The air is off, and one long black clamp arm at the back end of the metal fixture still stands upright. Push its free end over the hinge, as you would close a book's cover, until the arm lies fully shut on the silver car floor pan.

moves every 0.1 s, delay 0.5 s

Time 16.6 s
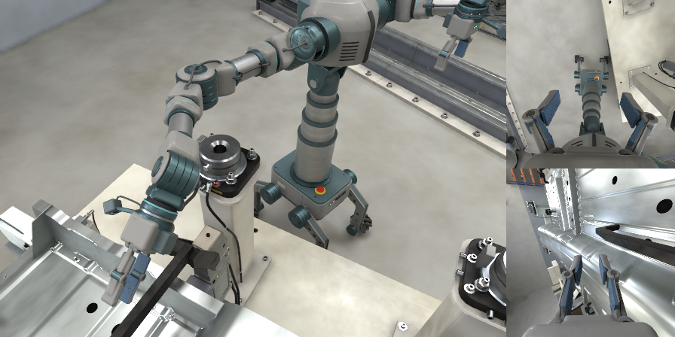C545 R445642323459556428527583549039e466621442 L633628479500600500427500432096e683610531

hold
hold
hold
hold
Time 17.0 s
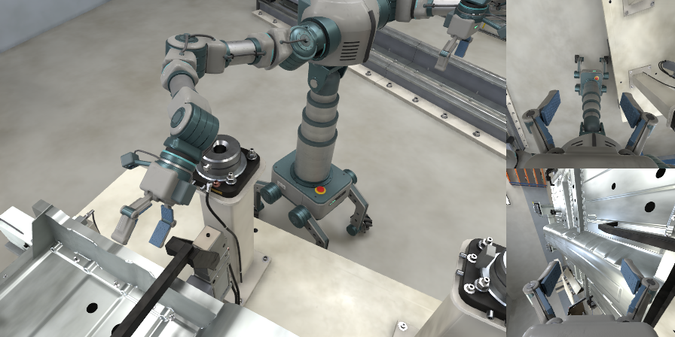C545 R452629337459555427527584548096e459609454 L633628479499600500427500432096e683610531

R501497503
R501496504
hold
hold
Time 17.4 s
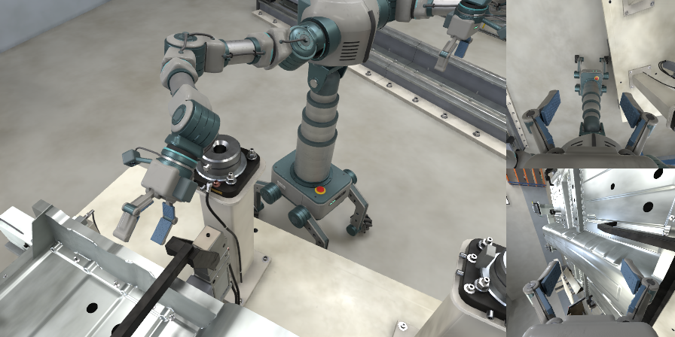C545 R452629337459555427527583548096e458609455 L633628479500600500427500432096e683610530

R501498502
hold
hold
hold
hold
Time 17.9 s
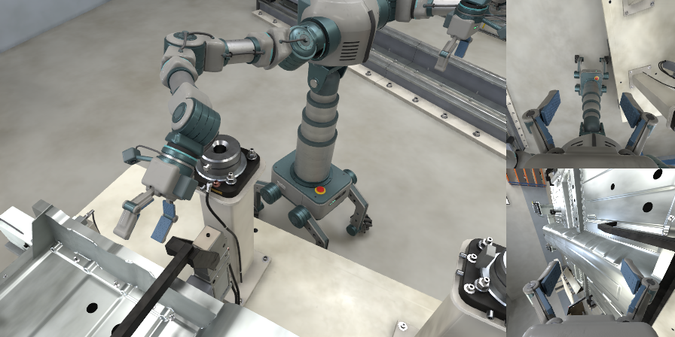C545 R453629337459555427527583548096e458608455 L633628479499600500427500432096e683610531

hold
hold
hold
hold
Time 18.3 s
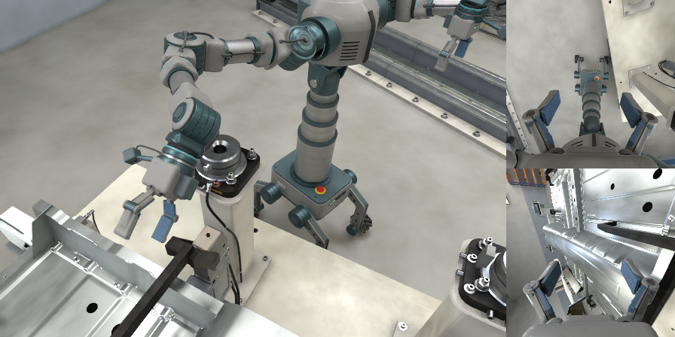C545 R453629337459555427527583548096e458608455 L633628479499600500427500432096e683610531

hold
hold
hold
hold
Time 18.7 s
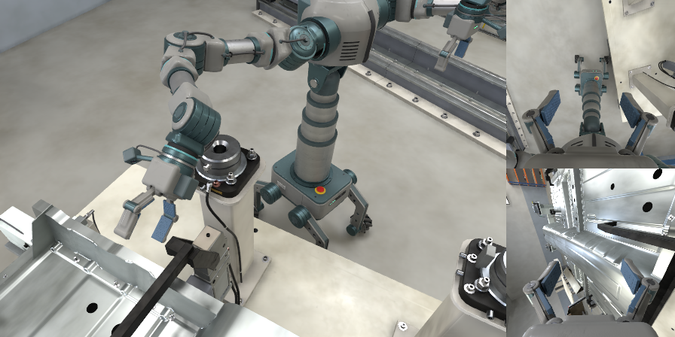C545 R453629337459555427527583548096e458608455 L633628479499600500427500432096e683610531

done
